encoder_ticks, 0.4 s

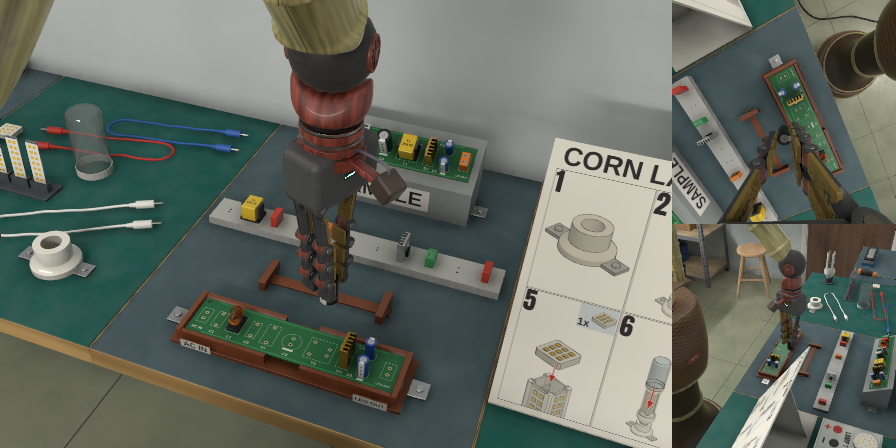R joints -15 14 29 96 0 40 -63, 558 143 964, 1 0 -100, -98 20 -1, 20. Torso joints 251. Camera 54 -182 1520, 66 41 -63, 55 -84 2
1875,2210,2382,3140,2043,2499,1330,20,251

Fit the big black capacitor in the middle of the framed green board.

1836,2186,2413,3190,2044,2449,1099,16,251
